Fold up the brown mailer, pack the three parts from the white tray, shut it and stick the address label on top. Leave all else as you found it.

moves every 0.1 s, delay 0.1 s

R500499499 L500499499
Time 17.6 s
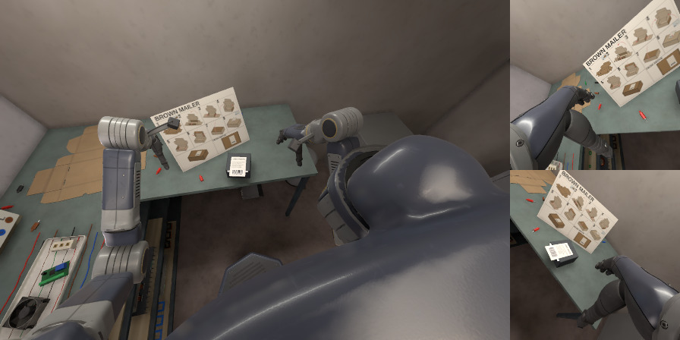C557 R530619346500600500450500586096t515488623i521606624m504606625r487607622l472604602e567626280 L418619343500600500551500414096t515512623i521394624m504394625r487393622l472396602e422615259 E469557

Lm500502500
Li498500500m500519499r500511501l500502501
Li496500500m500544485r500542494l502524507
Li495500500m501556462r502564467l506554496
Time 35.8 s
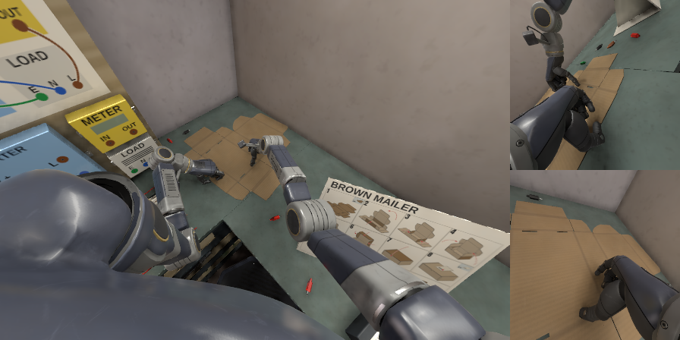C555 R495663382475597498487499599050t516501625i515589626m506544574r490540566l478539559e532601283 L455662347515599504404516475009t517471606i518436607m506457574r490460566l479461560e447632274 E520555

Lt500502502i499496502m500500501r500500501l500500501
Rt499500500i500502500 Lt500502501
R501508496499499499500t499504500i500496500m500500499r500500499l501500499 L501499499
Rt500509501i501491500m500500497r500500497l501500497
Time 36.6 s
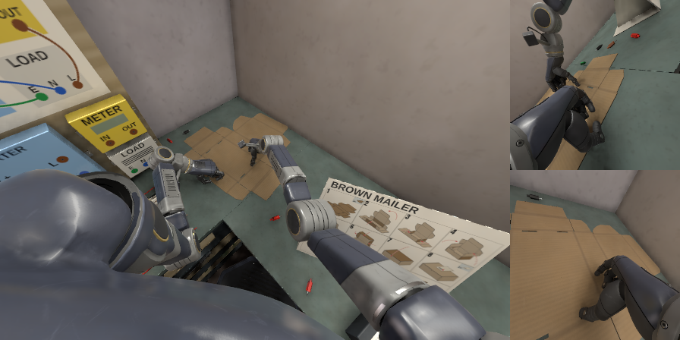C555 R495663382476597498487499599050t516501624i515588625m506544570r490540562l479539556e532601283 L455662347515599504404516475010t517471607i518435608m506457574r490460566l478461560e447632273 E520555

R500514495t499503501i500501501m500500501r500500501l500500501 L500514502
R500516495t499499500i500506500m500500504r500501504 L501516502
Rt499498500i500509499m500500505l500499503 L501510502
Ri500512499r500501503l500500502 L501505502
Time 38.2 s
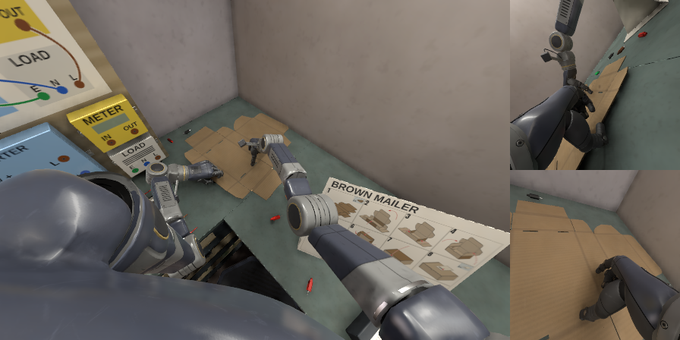C555 R496663383476597497487500599055t515500625i515596625m506544574r490541566l479539559e533599286 L458662351536588530411542482015t522476608i518435608m506457574r490460566l478461560e451633269 E520555

L508488508t491489495
Rt499496498i500499500 L509488508t491490496
L509489509t493491497
Rt498495499i499499500 L509491510500500500500t495493499
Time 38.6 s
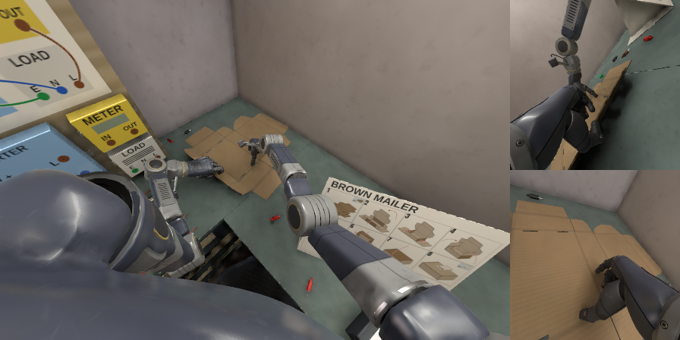C555 R496663383476597497487500599056t515499624i516596625m506544574r490541566l479539559e533599286 L459656352537588530411543483008t515469602i518435608m506457574r490460566l478461560e450633270 E520555

L509492510500498499500t500499502
Ri498500500 L508491509499495498500t504505504
L508492510499492498500t506506504
Ri497502500 L509494511498490499500t504505503
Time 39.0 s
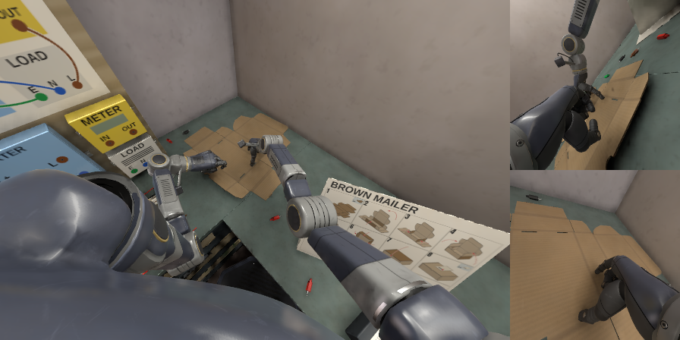C555 R495663383475597498487499599057t516497624i516594626m506544574r490541566l479539559e532599285 L462652356537588531413544478006t514467605i518435608m506457574r490460566l478461560e449633271 E520555

Rt497498500 L510496512497490500500
L510498513496491501500
Ri498502499 L511500513495492502500
L511501514495494503500
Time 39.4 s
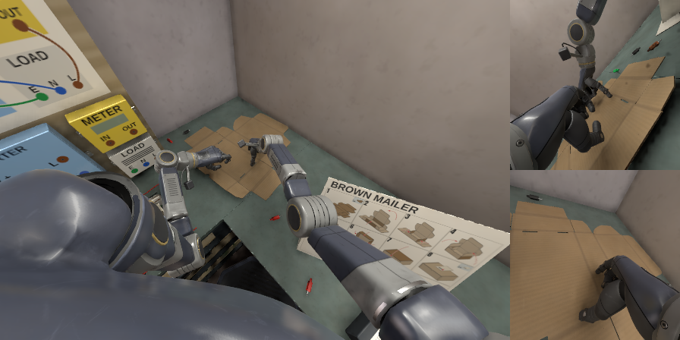C555 R495663383475597498487499599057t515498624i515595626m506544574r490541566l479539559e532599285 L467651362532590531417542463009t517470607i518435608m506457574r490460566l478461560e451633270 E520555

Rt498499500i499502500 L512503515496497503500
Rt499506501i500496501m500500499r500500499l500500499 L513505515496499503500
Rt500508501i501494501m500500497r500500497l501500497 L513507515496500504500
Rt500510501i501491501 L513510515495500504500
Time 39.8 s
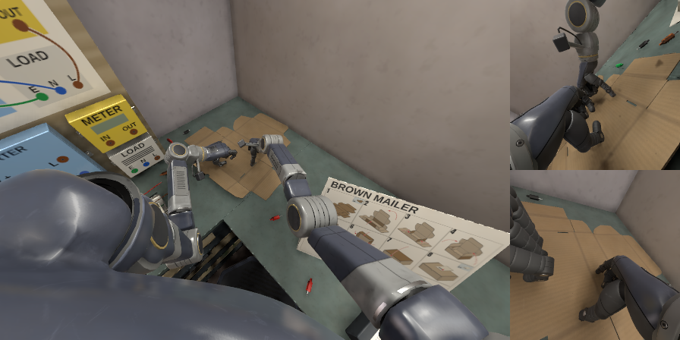C555 R495663383475597498487499599056t515498625i515595626m506544574r490541566l478539559e532599285 L472653369526593526417535457009t517470607i518435608m506457574r490460566l478461560e449632274 E520555

Rt500515501i501486501m500500497r500500497 L512513514495500504500
Rt499514501i500487501m500500497r500500497l501501498 L510514511496500504500
Rt499513501i500488501m500500497l501500498 L508515509496500504500
Rt499511501i500490501m500500497r500500497l500500498 L506516507497500503500
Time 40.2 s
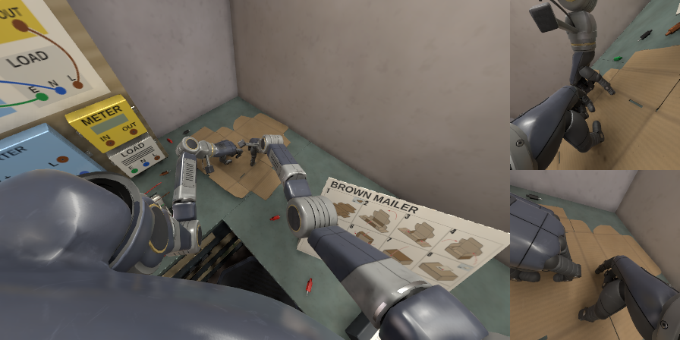C555 R495663383475597498487499599055t516499625i516594626m506544570r490541562l479540556e532599285 L476659374520596519415527455009t517470607i518435608m506457574r490460566l478461560e448631281 E520555

Rt499509501i500493501m500500497r500500497l500500498 L504515506498499502500
Rt499507501i499495501m500500497l500500498 L502512503
Rt499506500i499497500m500500497r499501498l500501499 L501509501500500500500
Rt499505500 L500500499
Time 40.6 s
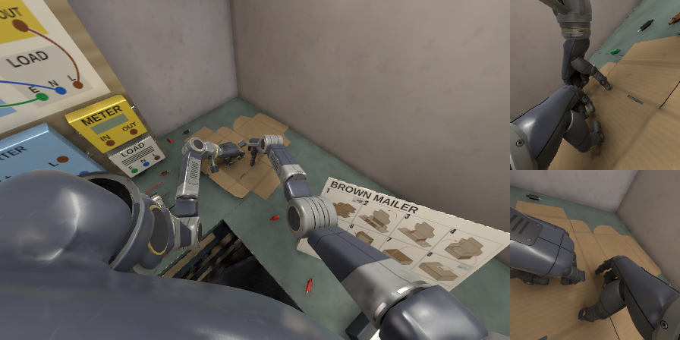C555 R495663383475597498487499599055t516498625i516593626m506544566r491540559l479539553e532600285 L478665376517597516415523454009t517470607i518435608m506457574r490460566l478461560e448630283 E520555

Rt499508500i500495500r499502499l500501500 L498486498
Rt499507501i500496501 L495476493
Rt499505501i500497501m500500501r500501500 L491470488
Rt499504501i500499500m500500502r500500501l500500501 L486470483
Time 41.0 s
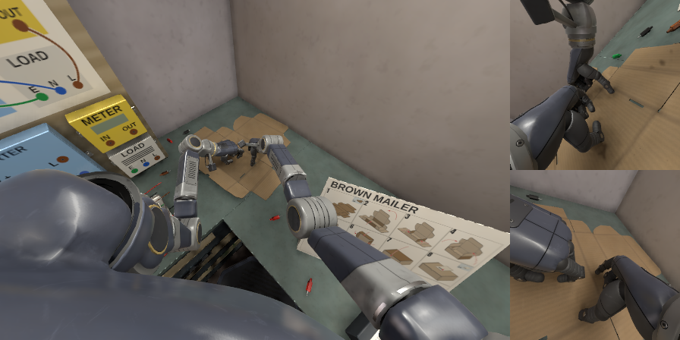C555 R495663383475597498487498599055t516498624i516593626m506544565r490542558l478541553e532600285 L476658374518597517414523454009t517470607i518435608m506457574r490460566l478461560e447630283 E520555

Rt499503501m500500503r500499502l500500502 L484471480
Rt499502500i499500499m500500504r500499503l501499503 L480475484499497500500t500503500i499498500
Ri499501500r500499503 L473481491498492500500
Rm500500503r500499503l501499502 L468489499497488499500i500498500
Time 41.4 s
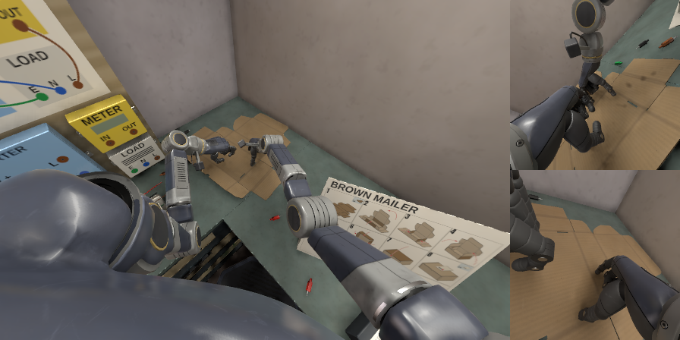C555 R495663383475597498487499599055t516498624i516593625m506544568r490541561l479540555e532599285 L468646367517597517416523450011t517471607i517435608m506457574r490460566l478461560e447631279 E520555

Rt499501500m500500502l500500502 L465498506497485499500
Rm500500502r500500502 L464503509497483499500e494500499
Ri500501500m500500502 L464504510497482499500
L473503507498486500500
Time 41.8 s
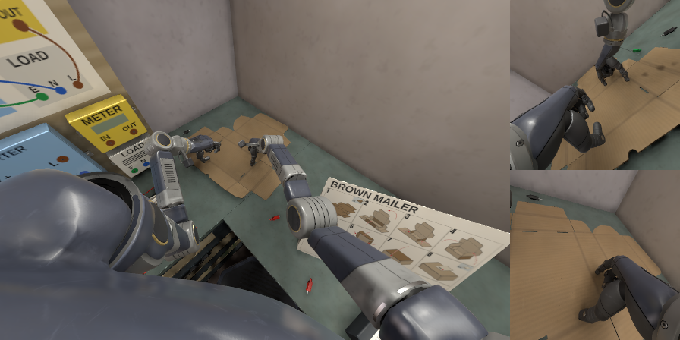C555 R495663383475597498487498599055t516498624i515593626m506544571r490541563l478540557e532600285 L452645369515598516431522431013t517473607i518433608m506457574r490460566l478461560e446631279 E520555

Rr500500501l501500501 L488502503
L498501501
L500500500500500500500
Rm500500501 L501500500
L502502494500503500500t500498499i500502499
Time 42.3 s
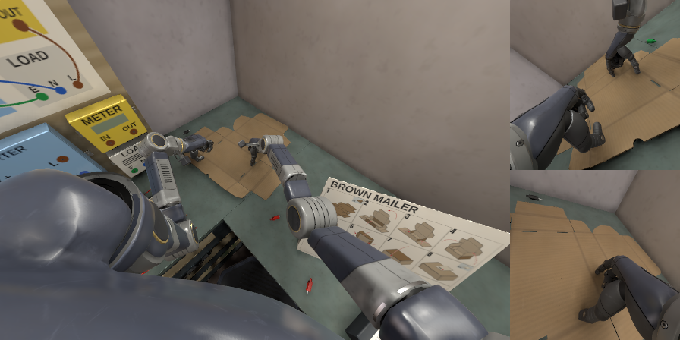C555 R495663383475597498487498599055t516498624i516593626m506544572r490541565l479540558e532600285 L447646371513598516438521425013t517473607i518433608m506457574r490460566l478461560e445631279 E520555

L505505484501510499500t500495498i500505498m500500498r500499498l500500499
L507506477502515498500t500498499i500502499m500499500r500499500l501500500
L508507476501517497500t501496499i501504499m500500498r500500498l501500498
L508508475501517497500t500501501i500499501m500500501r500500501l500500501
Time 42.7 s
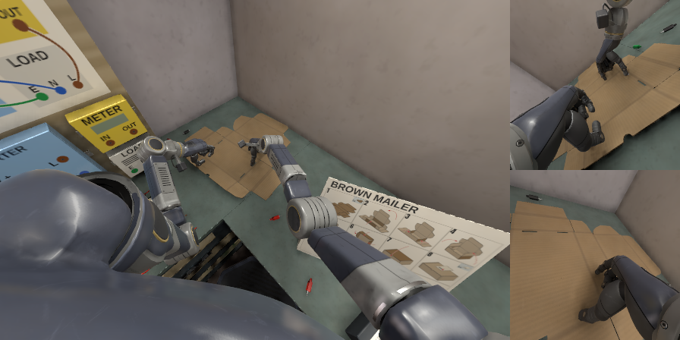C555 R495663383475597498487498599055t516498624i516593626m506544573r490541565l479540558e532600285 L448647365517597516429523434008t517470605i518436607m506456573r490459565l478461559e446632277 E520555

L507508476501516498500t501500500i500502500l500501500
L507508476501516498500t500502501i500498501l500500501
L507509476501517497500i500499500m500500501
L506512480501517497500
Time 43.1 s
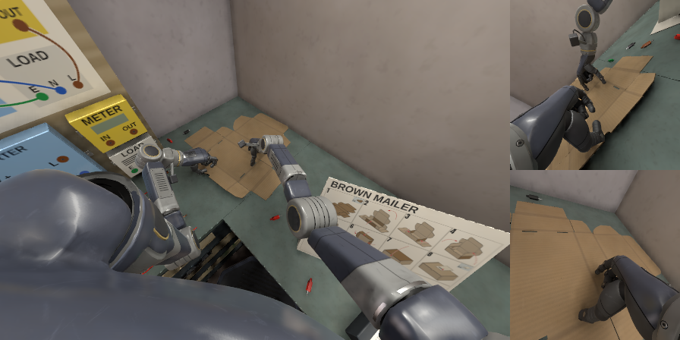C555 R495663383475597498487498599055t516498624i516593626m506544573r490541565l479540558e532600285 L452651354524596513415527454008t518470606i518437607m506457574r490460566l479461559e447632274 E520555

L505518486501516498500
L503516492501512499500
L501508496500506499500
hold
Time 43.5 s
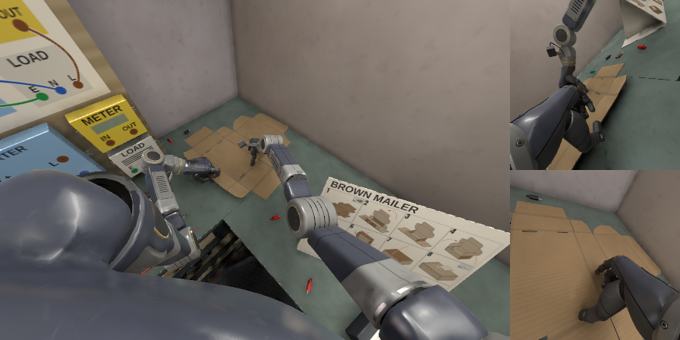C555 R495663383475597498487498599055t516498624i516593626m506544573r490541565l479540558e532600285 L454657347530595508408531476010t518471606i518436607m506457574r490459566l479461560e446632274 E520555

hold
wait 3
L500501501
hold
hold
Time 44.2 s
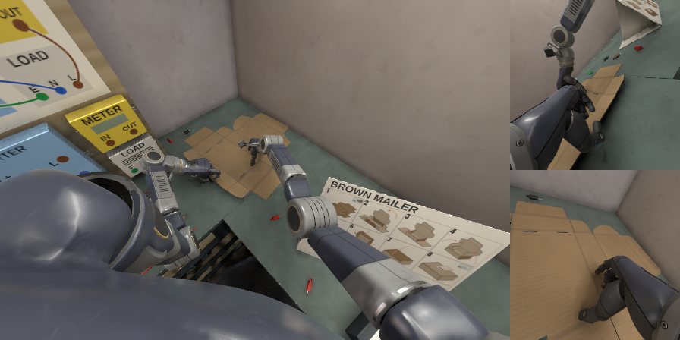C555 R495663383475597498487498599055t516498624i516593626m506544573r490541565l479540558e532600285 L454658347530595508408531477010t518471606i518436607m506457574r490459566l479461560e446632274 E520555

hold
L500510500
L500519501
L502520503
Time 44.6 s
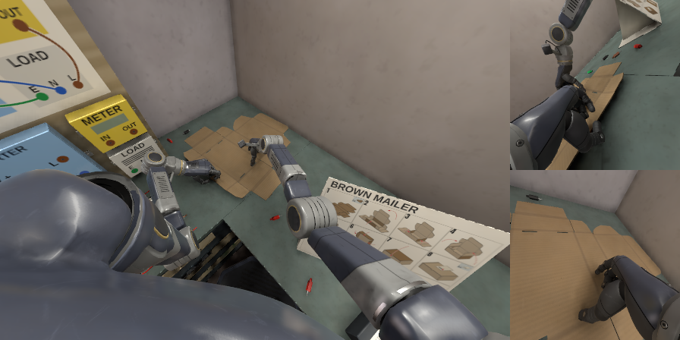C555 R495663383475597498487498599055t516498624i516593626m506544573r490541565l479540558e532600285 L454661347530595507408531477010t518471606i518436607m506457574r490459566l479461560e446632274 E520555

L505516505501500501500
L507508508505499502500
L509502509509499502500i499500501
L511501510511499501500t499500500
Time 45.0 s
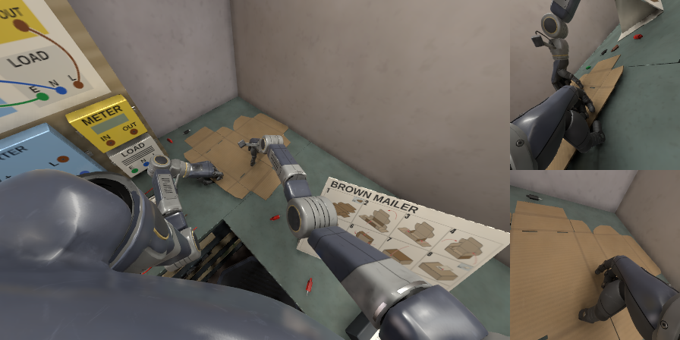C555 R495663383475597498487499599055t516498624i516594626m506544573r490541565l479540558e532600285 L456666350528595513407531477010t518471606i518436607m506457574r490459566l479461560e447632274 E520555

L510499511510499501500
L509493509507499500500t497498499
L506486507i500499501
L505483506501498499500t498498499
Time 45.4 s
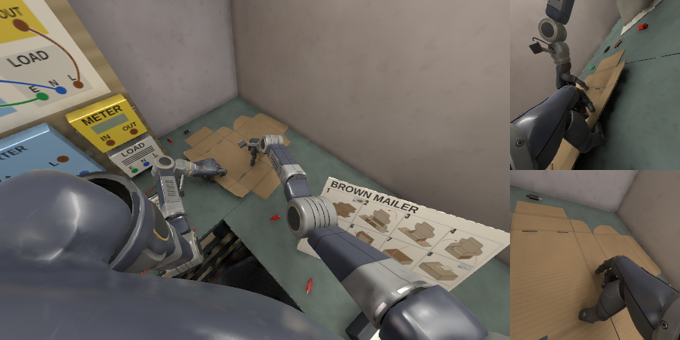C555 R495663383475597498487498599055t516498624i516593626m506544573r490541565l479540558e532600285 L460663354527593524408532480011t518472607i517436608m506457574r490459566l479461560e449633271 E520555

L506483508501496498500
L507484509500495498500
L508485511500494498500t498497498
L510487513500493497500
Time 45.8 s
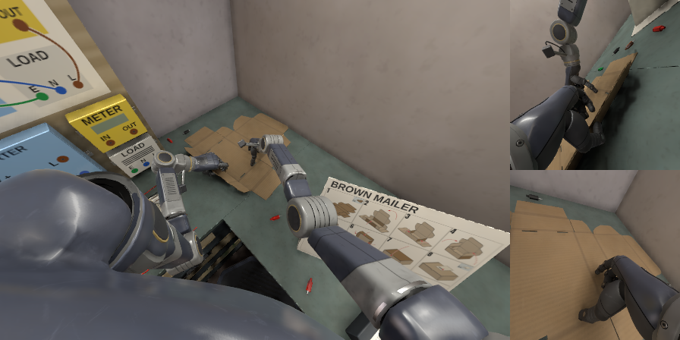C555 R496663383475597498487499599055t516498624i516593626m506544573r490541565l479540558e532599285 L462657357528592526410535474011t518472607i518435608m506457574r490459566l479461560e449633271 E520555

L511489514500492497500
L511491514499491497500t498496498
L512493515499490497500t498496497
L513497516498493499500t498495497
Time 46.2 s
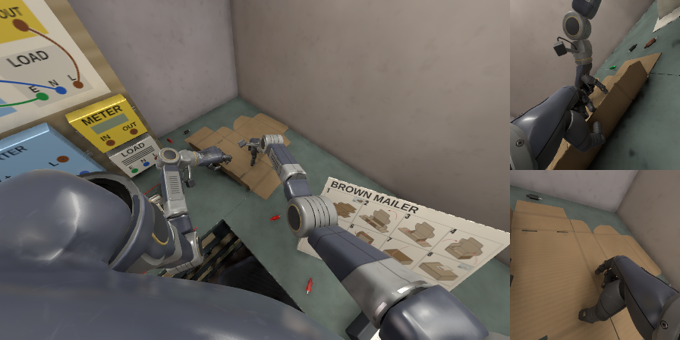C555 R496663383476597498487499599055t516498624i516593626m506544573r490541565l479540558e532599285 L466653363529591529416538462012t518473607i518435608m506457574r490459566l479461560e450633271 E520555

L515500517497498501500t498495497
L515505518496500503500
L514509517495500505500
L513512516495500505500t499496499
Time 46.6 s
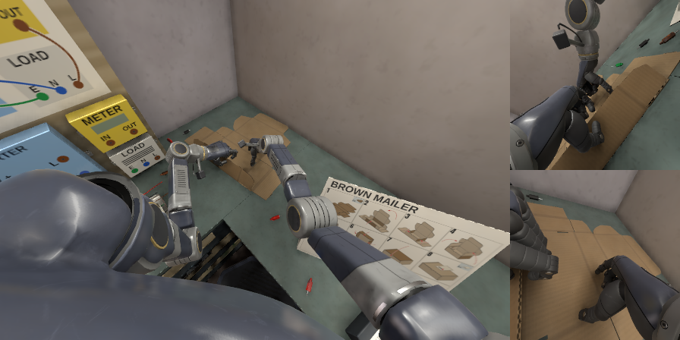C555 R496663383475597498487499599055t516498624i516593626m506544573r490541565l479540558e532600285 L472654370526593525416534457010t517471605i518435608m506457574r490459566l479461560e449632275 E520555

L512514514495500504500
L510516512496500504500
L510519511497500503500t499496500
L511522511497500503500
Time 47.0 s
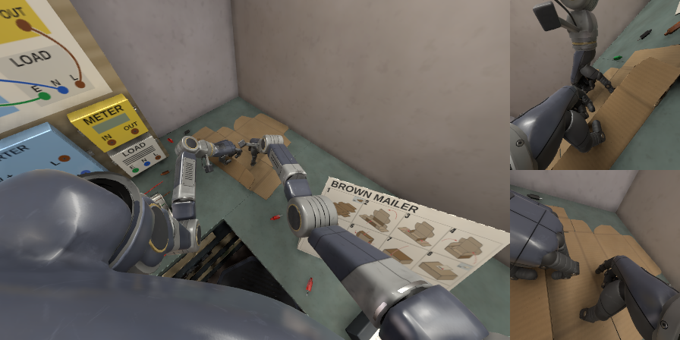C555 R496663384476597498487499599054t514501624i515595626m506544573r490541565l479540558e533599286 L476659375520596519415526455009t519470603i518435608m506457574r490459566l479461560e448631283 E520555

L512523510497501502500t497497503
Rt502495500i500501500m500500501r500500502l500500501 L512524510498501501500t496498505
Rt503493500 Lt495499507
R502504506t504491500 L503504505499500500500t493502510i500499500 B500500500
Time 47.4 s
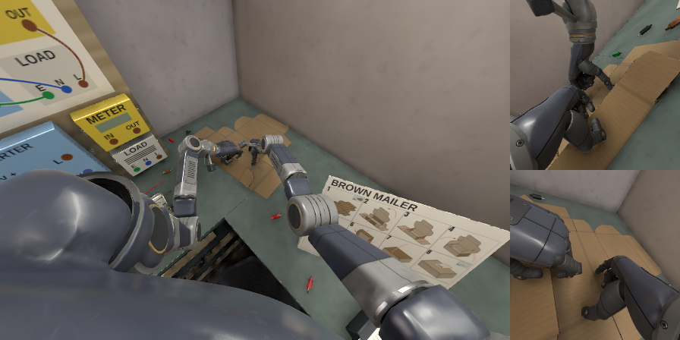C555 R497663384476597497486499599050t513505625i515595626m506544573r490541565l479540559e534599289 L476661377518597518415524454007t521468599i518435608m506457574r490459566l479461560e448630286 E520555

Rt504489499 Lt492503511
Rt503490499 Lt493504509
R501504498t500494498i499501499 Lt492503508
Rt499501500 Lt493503506
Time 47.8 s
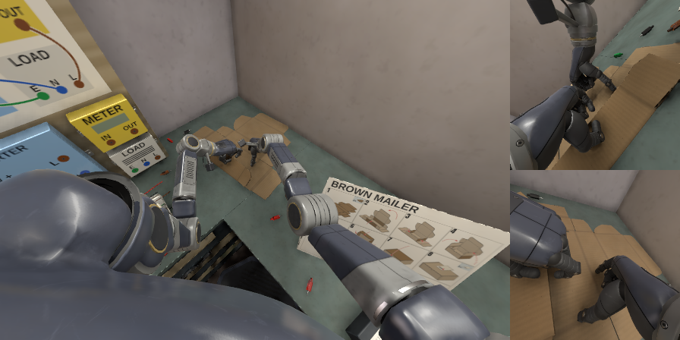C555 R496663383476597497486500599060t517494624i516596626m506544574r490541566l479540559e533598286 L475659375518597517415524453009t517470605i518434608m506457574r490459566l479461560e447630283 E520555

Rt498503500 Lt494504506
Rt497504501 Lt496504504
Rt497504500 Lt497504504
Rt496504500 L500508502t497505504
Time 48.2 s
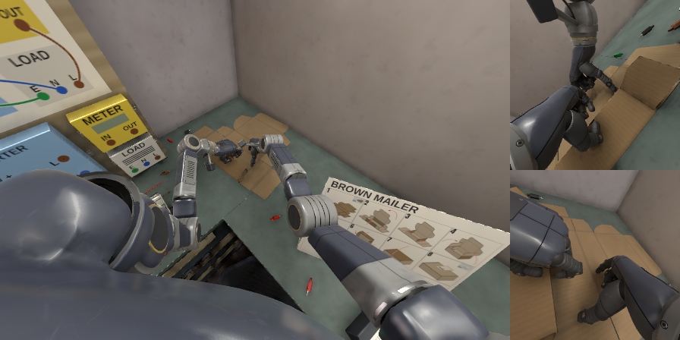C555 R496663383476597497487500599060t517495624i515596625m506544574r490541566l479540559e532599286 L475660376518597517415524453010t515470607i518434608m506457574r490459566l479461560e447630283 E520555

Rt496505500 Lt498505504
Rt497505501 L500507501t500503502i500501500
R501508500t497505501i500499501 L498499498499501501500t501502501
R501513499t497506501 L496488494498503501500
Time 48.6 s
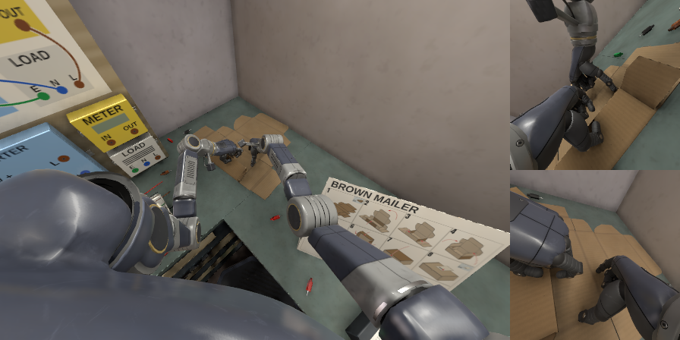C555 R496663383476597497487500599060t516495624i515596625m506544574r490541566l479540559e532599285 L475659375518597517415524453010t516470607i518435608m506457574r490459566l479461560e447630283 E520555

R501515497 L490479488t501502501
Rt498510502i500504500 L484475483t501503500i499498499
Rt498512502i500505499 L477478487499496500500t501502500i499498500
R501516495t498513502i500506499 L471483495498491500500t501502499
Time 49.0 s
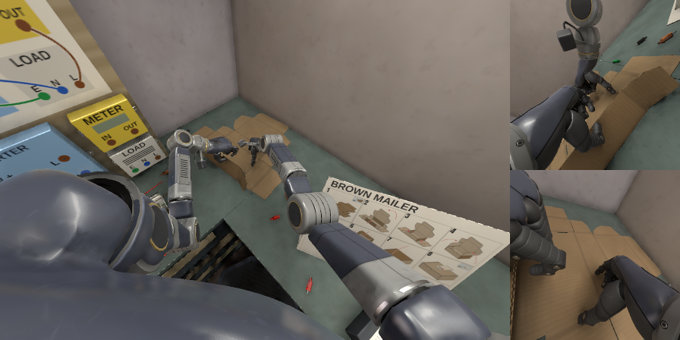C555 R496663385475597499487498599060t515493624i515592627m506544574r490541566l479540559e532597287 L470650370517597516414523455013t517473608i517434608m506457574r490459566l479461560e446630283 E520555

Rt498513502i500507499 L467492503497486499500t501500499
Rt498515502i500508499 L464501508497483499500t500499499
L464505511497483499500t500498499
Rt497517502i500501499 L465505511497483499500
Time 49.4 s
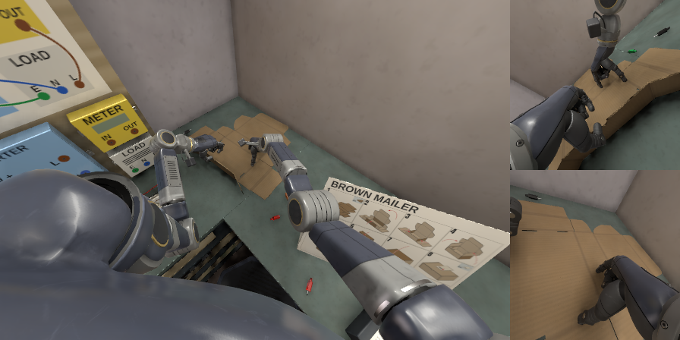C555 R496663385476597498487499599063t515493624i515597626m506544574r490541566l479540559e533596287 L455647371515598516426521436014t517474607i517433608m506457574r490459566l479461560e445631281 E520555

L476503507498488500500
Rt497518501i500499499
Rt498519502
Rt498520501i500497500 L501501501
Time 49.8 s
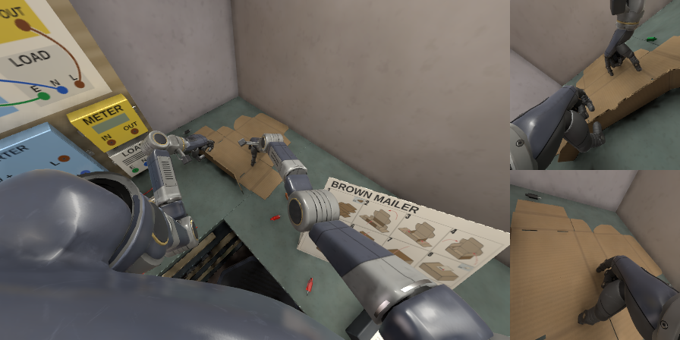C555 R496663384476597497487500599063t515493624i515599624m506544574r490541566l479540559e533596288 L447648374513598515436520426013t517473606i517433608m506457574r490459566l479461560e445630282 E520555

Rt498521502
Ri500495501
Rt498522501 L502502502498500502500
Ri500493502 L504505503496499504500
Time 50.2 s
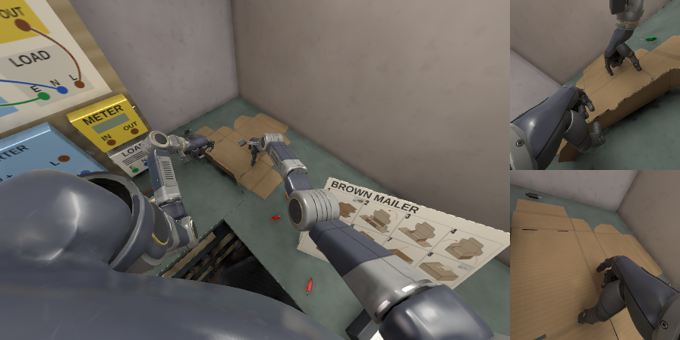C555 R496663384476597496487500599063t515494624i515600624m506544574r490541566l479540559e533596288 L447648374512598514436519426013t517473606i517433608m506457574r490459566l479461560e444630283 E520555

Rt498523501 L505509503
Rt497523501i499492502 L503513503499500501500
Ri499491502 L501515503
Ri500490502 L501514502
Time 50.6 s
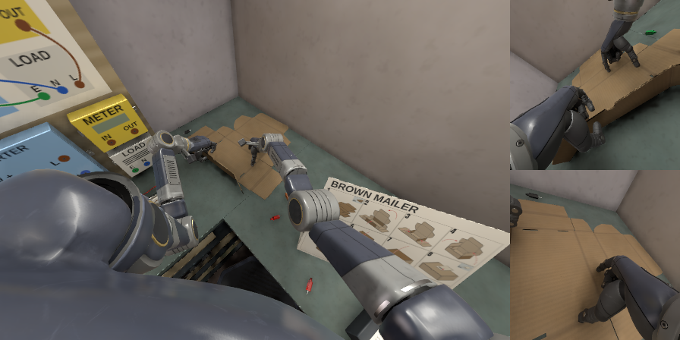C555 R496663384476597496487500599062t515495624i515600624m506544574r490541566l479540559e533596288 L448652375509599512436515425013t517473606i517433608m506457574r490459566l479461560e445630283 E520555

Ri500489502 L501509501
Ri500488502 L501506500499500500500
Ri500488502
Ri500487502 Lt500496500i501505500
hold
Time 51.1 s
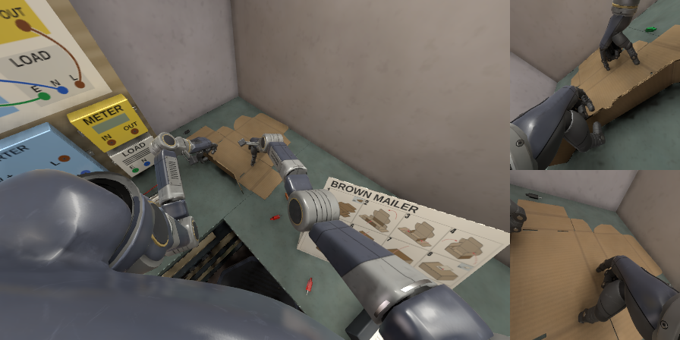C555 R496663384476597497487500599062t515495624i515599625m506544574r490541566l479540559e533596288 L448654375509599512436515425013t517473606i517433608m506457572r490459566l479461560e445630283 E520555

Rt496523502i500486502 Lt500496500i501505500
Li500505500
Rt496523502i500486502 Lt500498500i500505500
Rt496523502i500486502 Lt500498500i500505500
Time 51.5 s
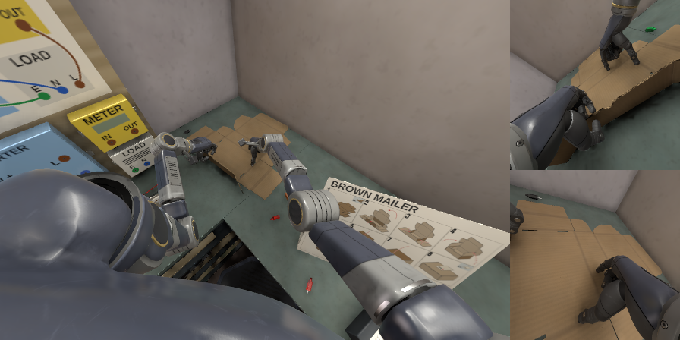C555 R496663385476597497487500599062t515494624i515597625m506544574r490541566l479540559e533596288 L448654375509599512436515425006t517469606i518439608m506457572r490459566l479461560e445630283 E520555

Lt500497500i501506500
Lt500497500i501506500
Ri500487501 Lt500497500i501506499
Rt496525502 Lt500497500
